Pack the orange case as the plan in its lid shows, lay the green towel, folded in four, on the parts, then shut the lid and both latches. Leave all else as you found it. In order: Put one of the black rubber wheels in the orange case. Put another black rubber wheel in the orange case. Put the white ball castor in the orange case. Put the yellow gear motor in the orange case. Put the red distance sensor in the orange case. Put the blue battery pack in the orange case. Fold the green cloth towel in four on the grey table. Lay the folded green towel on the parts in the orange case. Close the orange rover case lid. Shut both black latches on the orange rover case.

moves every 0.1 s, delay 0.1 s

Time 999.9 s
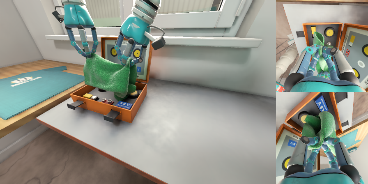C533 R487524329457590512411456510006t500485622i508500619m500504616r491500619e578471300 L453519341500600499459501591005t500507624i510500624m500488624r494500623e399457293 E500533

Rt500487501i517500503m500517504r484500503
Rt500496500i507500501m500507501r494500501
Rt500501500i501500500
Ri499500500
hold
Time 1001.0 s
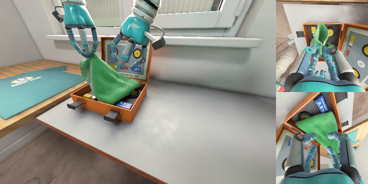C533 R487524329457590512411456510044t500471623i529500623m500529623r471500623e579471300 L453519341500600499459501591005t500507624i510500624m500488624r494500623e399457293 E500533

R523489491
R535484487e534488492
R543480486e543486487 L501494499501503499500
R546476487e545485483 L502484498501511498500
R547474488 L503472497502522497500
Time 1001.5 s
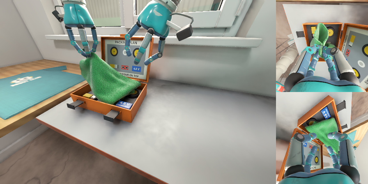C533 R501518325457589512411456510044t500471623i529500623m500529623r471500623e593466296 L453518341500600500460501592005t500507624i510500624m500488624r494500623e398456293 E500533

R547473490 L505459495502533496500
R548471492 L507450494503542496500
R545468494 L511446494504546495500
R543466496497503502500 L515446492505548495500r537500460
R539465498490510509500 L519449490507549495500r537500461
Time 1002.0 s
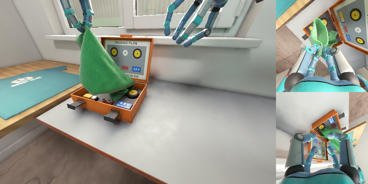C533 R527504320457589512411456510044t500471623i529500623m500529623r471500623e615459283 L456497339509600501522497597005t500507624i510500624m500488624r494500622e397449291 E500533

R535464501484515516500e528495471 L525453488508549494500e510484499
R533462503481517519500e523495473 L531457487508549494500
R530461504479517519500 L536461485509548493500
R528462504478516517500 L541466482510547493500
R523465504480514515500 L543468482512546493500
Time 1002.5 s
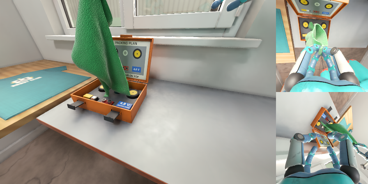C533 R545484321436577502432443546044t500471623i529500623m500529623r471500623e629457269 L471473333522597502588479542005t500507624i511500624m500488624r496500621e404442291 E500533

R517473503485510511500 L545469481514546493500
R511483501491505507500 L544471482514544492500
R505492500496502503500 L542471482515542493500
L537475484514536494500
L528481488511527495500r534500463
